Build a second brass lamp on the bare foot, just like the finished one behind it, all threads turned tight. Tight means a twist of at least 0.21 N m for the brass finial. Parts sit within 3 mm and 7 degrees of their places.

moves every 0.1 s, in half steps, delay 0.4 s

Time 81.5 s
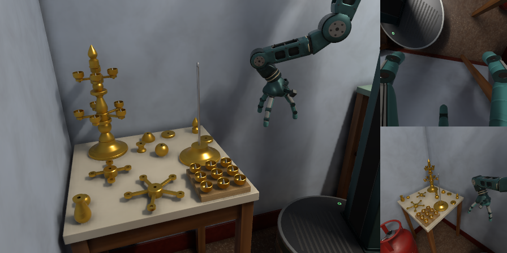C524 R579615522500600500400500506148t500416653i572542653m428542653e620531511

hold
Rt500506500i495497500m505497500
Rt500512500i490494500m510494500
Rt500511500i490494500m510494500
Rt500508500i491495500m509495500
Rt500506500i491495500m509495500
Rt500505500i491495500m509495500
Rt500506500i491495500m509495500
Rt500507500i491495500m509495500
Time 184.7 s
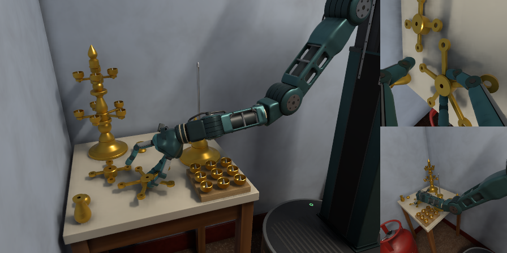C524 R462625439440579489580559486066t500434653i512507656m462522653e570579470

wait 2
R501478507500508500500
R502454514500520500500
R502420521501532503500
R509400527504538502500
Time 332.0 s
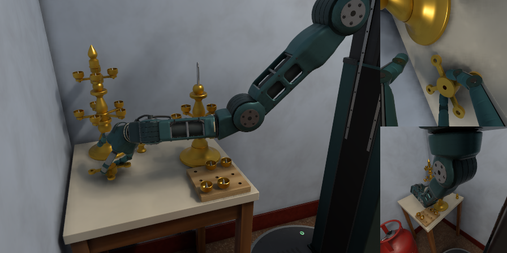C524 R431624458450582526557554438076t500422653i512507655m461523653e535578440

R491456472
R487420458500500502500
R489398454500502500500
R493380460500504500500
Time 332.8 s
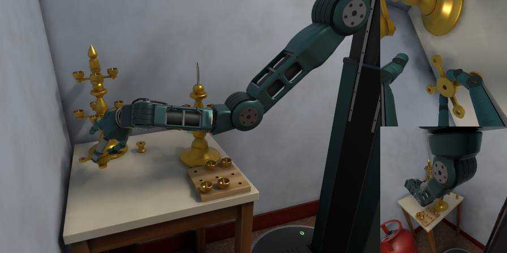C524 R428600449450582528555555437076t500422653i512507655m461523653e531574435

R542376497500510500500
R550378497500508500500
R554380499
R560382499500502500500
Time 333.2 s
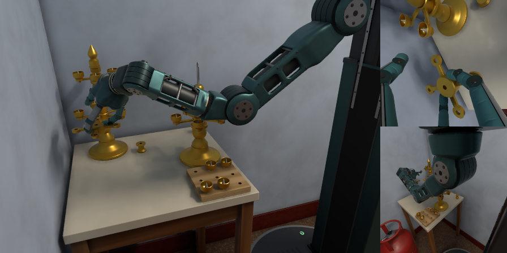C524 R432577446452582530551554433076t500422653i512507655m461523653e527568431

R564386499
R562396497500498500500
R556410499
R542434499500496500500
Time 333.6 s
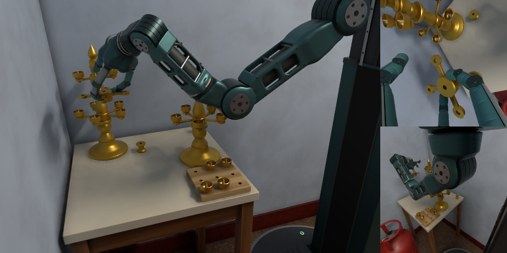C524 R443552446453582532549554432076t500422653i512507655m461523653e523562427

R528456501
R514478500
hold
hold
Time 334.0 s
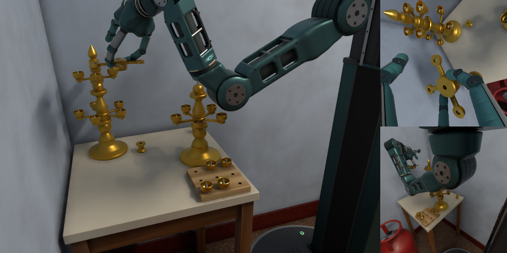C524 R454534445452582531550554432076t500422653i512507655m461523653e520555424

hold
B500500503
B500500512
B500500526
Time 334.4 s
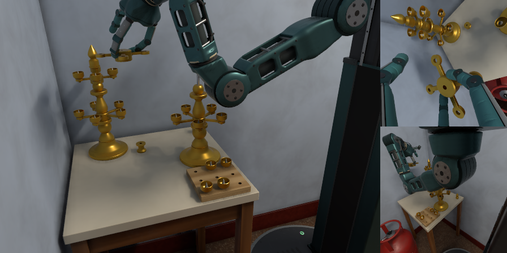C524 R456531445452582530550554433076t500422653i512507655m461523653e519553424

R500500496 B500500540
B500500552
R502498496500498500500 B500500563
B500500571
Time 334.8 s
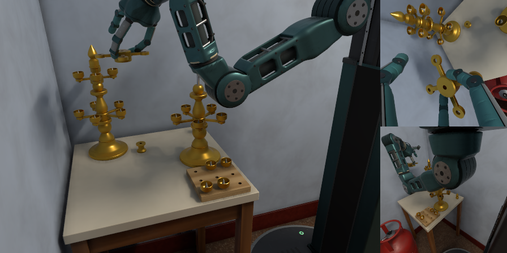C524 R456531441451582529552554434076t500422653i512507655m461523653e520553421

R502498498 B500500575
R502498498 B500500578
B500500579
B500500578
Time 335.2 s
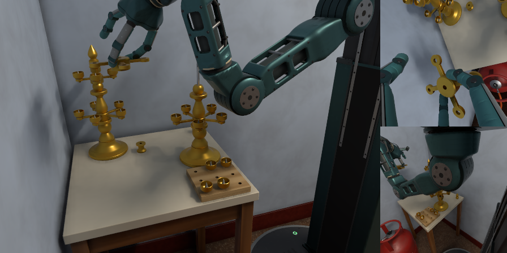C524 R461532410446582518565554447076t500422653i512507655m461523653e527554406

B500500573
B500500565
B500500555
B500500544
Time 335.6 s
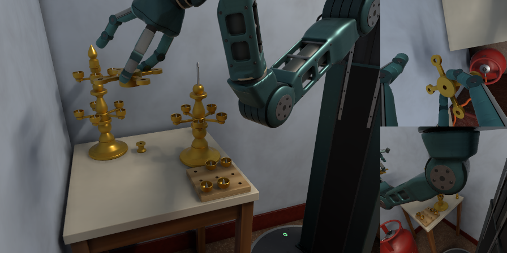C524 R475532377443582506575554462076t500422653i512507655m461523653e540554388

R498498503 B500500532
B500500518
B497500506
R498498503 B490500500
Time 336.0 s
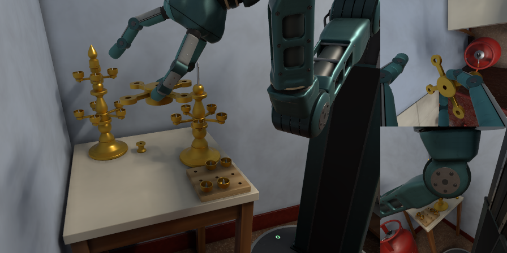C524 R487532358443582498580554473076t500422653i512507655m461523653e551554377

B477500499
B464500499
B453500500
B444500500
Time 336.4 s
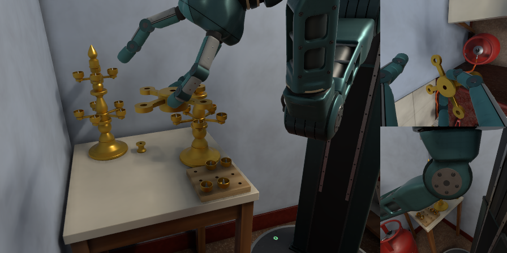C524 R490532355443582496581554476076t500422653i512507655m461523653e554553376

B437500500
B433500500
B432500500
R503498502 B434500500
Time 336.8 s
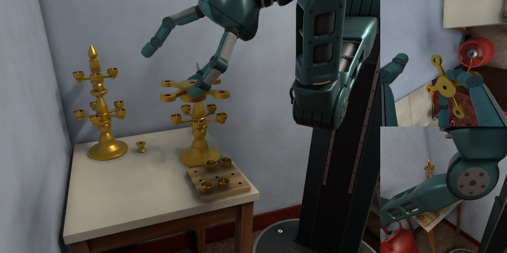C524 R501532370443582496580554476076t500422653i512507655m461523653e565553390

B438500500
B445500500
B454500500
B466500500
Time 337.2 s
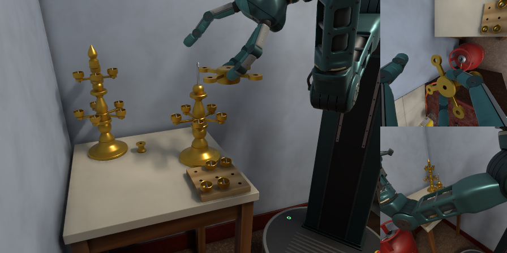C524 R518531393443582496580554476076t500422653i512507655m461523653e582554413

B478500500
hold
B498500494
B501500482
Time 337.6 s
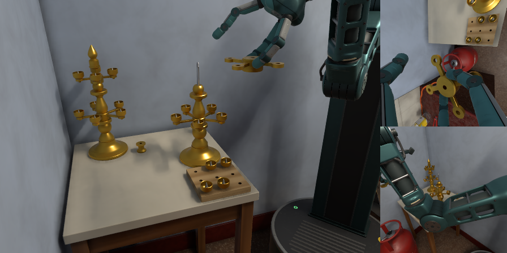C524 R531531409443582496580554476076t500422653i512507655m461523653e594554428

R497500500500502500500 B500500466
B500500453
B500500442
R498498503 B500500434
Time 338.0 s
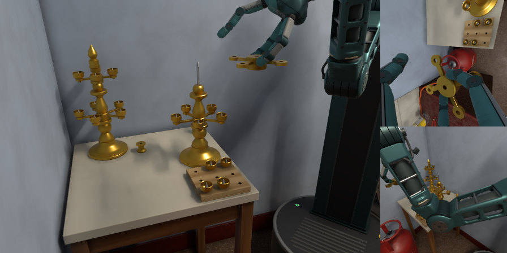C524 R529532413443582498580554473076t500422653i512507655m461523653e594554431

B500500427
B500500423
B500500421
B500500421
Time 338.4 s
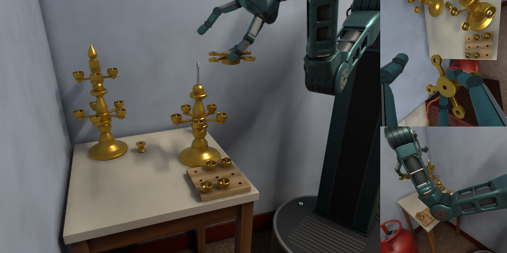C524 R517531433443582506574554461076t500422653i512507655m461523653e583554442

B500500425
B500500431
R502498498 B500500439
B500500449
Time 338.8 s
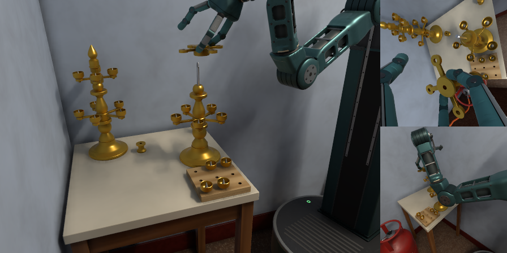C524 R502532470447582520563554444076t500422653i512507655m461523653e570554459

B500500462
R502498496 B500500475
hold
R502498494
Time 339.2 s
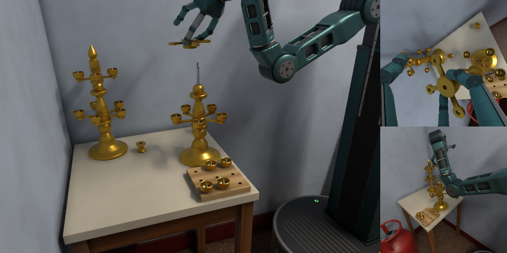C524 R498532494450582528553554435076t500422653i512507655m461523653e563554475

hold
hold
R500498502
hold
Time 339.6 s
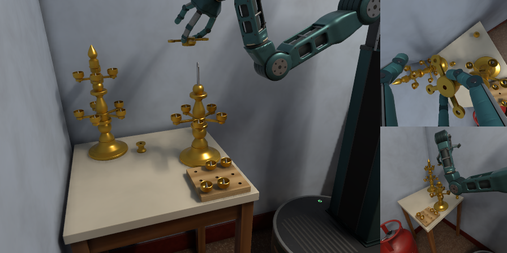C524 R498532500452582530550554433076t500422653i512507655m461523653e562554479

hold
hold
R504506486500498500500
R507514472500496500500
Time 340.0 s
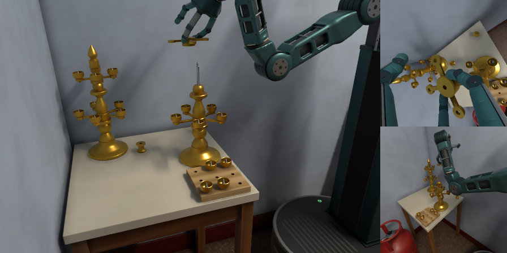C524 R498532500452582530550554433076t500422653i512507655m461523653e562554479

R509522458500492500500
R509524452500492500500
R509522460500492500500
R507514472
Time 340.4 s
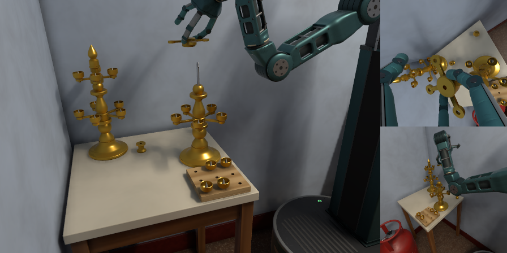C524 R499533498451582530551554434076t500422653i512507655m461523653e563555477

R504506488
R502500496500498500500
hold
hold
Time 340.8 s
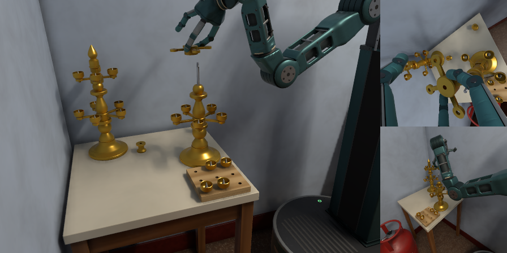C524 R500538489450582527555555437076t500422653i512507655m461523653e566559474

R510502488
R519504474500502500500
R523508466
R521512468
